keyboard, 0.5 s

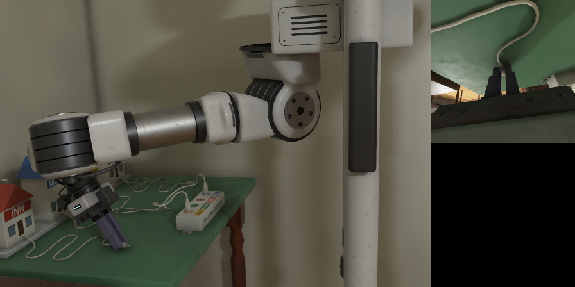R -235 433 1065, 47 87 -16, 30 1 95, 10. Base. Camera 1251, -1 21 98, 100 6 0

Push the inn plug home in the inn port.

> d26 r74 w28 i3 q2 j18 x10
